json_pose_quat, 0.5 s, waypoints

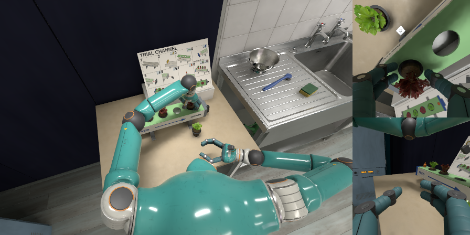R 290 -69 156, 28 96 -6, 95 -27 14, 34, tips 0 -26 145, 12 25 146, -12 25 147. L 575 -35 151, 24 -9 -97, 50 87 4, 49, tips 0 33 145, 12 -33 147, -12 -32 147. Base. Camera -73 67 933, 59 -2 -81, -6 -100 -2
{"right": {"position": [0.290, -0.069, 0.156], "rotation": [0.375, -0.550, -0.475, -0.576], "gripper": 0.034, "thumb": [0.000, -0.026, 0.145], "index": [0.012, 0.025, 0.146], "middle": [-0.012, 0.025, 0.147]}, "left": {"position": [0.575, -0.035, 0.151], "rotation": [0.129, 0.258, 0.957, -0.012], "gripper": 0.049, "thumb": [0.000, 0.033, 0.145], "index": [0.012, -0.033, 0.147], "middle": [-0.012, -0.032, 0.147]}, "base": [0.000, 0.000, 0.000]}

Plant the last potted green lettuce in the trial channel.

{"right": {"gripper": 0.033, "index": [0.012, 0.024, 0.146]}, "left": {"position": [0.517, -0.029, 0.178], "rotation": [0.135, 0.309, 0.941, -0.028], "gripper": 0.064, "thumb": [0.000, 0.041, 0.145], "index": [0.012, -0.040, 0.147], "middle": [-0.012, -0.040, 0.147]}}
